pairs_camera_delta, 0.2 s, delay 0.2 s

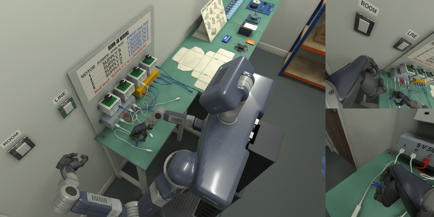R -154 205 1314, -10 90 42, -98 -16 11, 7, tips 17 31 106, 18 62 107, 7 43 74, -10 40 66, -21 39 60. L -346 195 893, 36 -35 86, 93 9 -35, 11, tips 17 -28 106, 17 -66 108, 7 -43 74, -10 -40 66, -21 -39 60. Base. Camera 1216, 2 -59 -81

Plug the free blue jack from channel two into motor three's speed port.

R: position x=-3 y=+6 z=+11 rotation rx=+1.0 ry=-1.9 rz=-1.7 grip=+1 thumb thumb_x=+0 thumb_y=+0 thumb_z=+0 index index_x=+0 index_y=+0 index_z=+0 middle middle_x=+0 middle_y=+0 middle_z=+0 ring ring_x=+0 ring_y=+0 ring_z=+0 little little_x=+0 little_y=+0 little_z=+0 | L: position x=+0 y=+0 z=+0 grip=+1 thumb thumb_x=+0 thumb_y=+0 thumb_z=+0 index index_x=+0 index_y=+0 index_z=+0 middle middle_x=+0 middle_y=+0 middle_z=+0 ring ring_x=+0 ring_y=+0 ring_z=+0 little little_x=+0 little_y=+0 little_z=+0 | base forward=+0 left=+0 turn_left=+0.0
